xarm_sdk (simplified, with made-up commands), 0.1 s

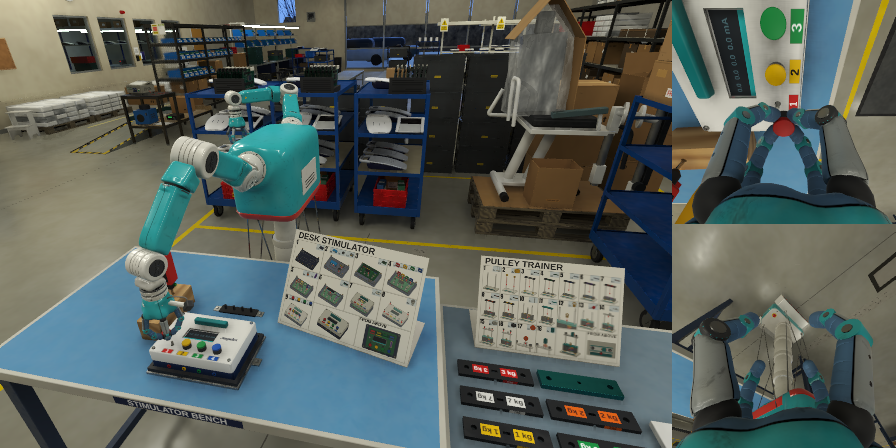R 359 -360 322, -1 0 -100, -100 -1 1, 72, tips 0 -43 123, 43 0 123, 0 43 123, -43 0 123. L 38 766 117, 1 1 -100, -72 70 0, 15, tips 0 14 121, 14 0 121, 0 -15 121, -14 0 121. Base. Camera -577 1371 800, 22 -86 -45, -97 -23 -2
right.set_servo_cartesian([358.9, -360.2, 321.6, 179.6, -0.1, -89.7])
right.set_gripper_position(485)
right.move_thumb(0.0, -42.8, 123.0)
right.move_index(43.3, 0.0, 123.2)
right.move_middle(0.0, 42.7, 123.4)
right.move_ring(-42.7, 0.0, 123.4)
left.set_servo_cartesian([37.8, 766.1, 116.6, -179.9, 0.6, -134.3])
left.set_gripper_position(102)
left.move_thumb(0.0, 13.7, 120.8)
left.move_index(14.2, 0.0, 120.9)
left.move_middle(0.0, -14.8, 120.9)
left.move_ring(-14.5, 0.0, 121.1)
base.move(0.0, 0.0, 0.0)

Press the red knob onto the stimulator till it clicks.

right.set_servo_cartesian([359.1, -359.9, 321.6, 179.6, -0.1, -89.7])
right.move_thumb(0.0, -42.9, 122.5)
right.move_index(43.0, 0.0, 122.6)
right.move_middle(0.0, 43.3, 123.4)
right.move_ring(-43.0, 0.0, 123.3)
left.set_servo_cartesian([37.9, 759.1, 107.0, -179.7, 0.4, -134.3])
left.set_gripper_position(2)
left.move_thumb(0.0, -13.1, 100.0)
left.move_index(-23.5, 0.0, 85.2)
left.move_middle(0.0, 23.2, 86.4)
left.move_ring(22.8, 0.0, 86.9)
base.move(0.2, 0.0, 0.0)
